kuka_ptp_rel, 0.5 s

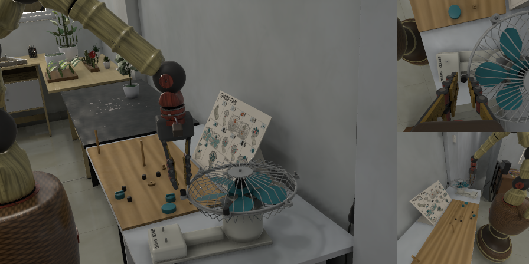R joints 26 4 33 98 1 46 -110, 489 -226 944, 1 0 -100, 99 -13 0, 21. Torso joints 169. Base. Camera 207 -1337 1476, 28 90 -33, 94 -32 -8

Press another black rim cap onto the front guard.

PTP_REL {A1 -11.05, A2 -9.01, A3 1.36, A4 9.50, A5 -0.10, A6 -1.66, A7 24.48}
GRIP(24.3)
